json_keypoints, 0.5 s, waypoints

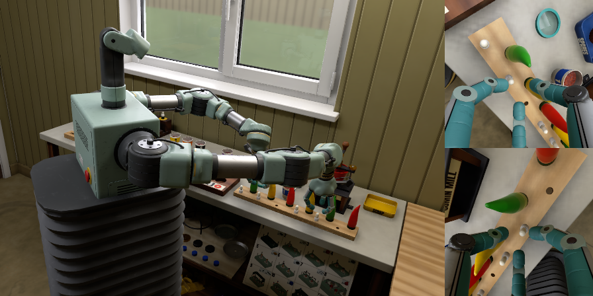R 694 -221 81, 21 12 -97, -86 -45 -24, 33, tips 0 -25 146, 21 12 146, -22 12 146. L 580 -9 99, 29 16 -94, 83 44 33, 33, tips 0 25 147, 21 -12 146, -21 -12 146. Base. Camera -235 -975 809, 49 76 -42, 86 -51 7
{"right": {"points": [668.2, -234.7, 197.7, 716.7, -208.5, 87.9, 670.9, -232.6, 74.9], "thumb": [0.0, -24.6, 146.3], "index": [21.4, 12.0, 146.1], "middle": [-21.6, 12.3, 146.3]}, "left": {"points": [545.5, -27.8, 212.4, 602.3, 3.3, 107.9, 557.8, -20.4, 90.3], "thumb": [0.0, 24.9, 146.5], "index": [21.3, -12.4, 146.3], "middle": [-21.4, -11.9, 146.1]}, "base": [0.0, 0.0, 0.000]}

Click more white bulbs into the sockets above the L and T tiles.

{"right": {"points": [667.9, -234.6, 196.7, 717.0, -208.3, 87.0, 670.9, -232.8, 73.8], "thumb": [0.0, -23.8, 146.2], "index": [21.9, 12.4, 145.7], "middle": [-21.4, 12.3, 146.2]}, "left": {"points": [544.1, -28.4, 193.6, 601.1, 2.5, 89.2, 556.6, -21.2, 71.5], "thumb": [0.0, 24.2, 146.5], "index": [22.2, -12.0, 146.5], "middle": [-21.6, -12.2, 146.2]}, "base": [0.0, 0.2, 0.000]}
